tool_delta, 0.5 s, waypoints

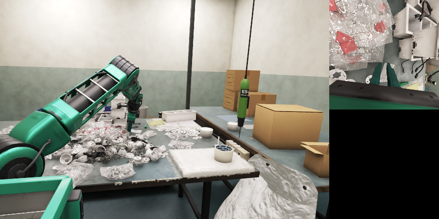R -221 400 1299, -21 85 48, -1 -49 87, 18. Camera 1197, 1 20 98, 100 -3 0

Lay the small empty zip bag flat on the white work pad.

R501505512500500499500
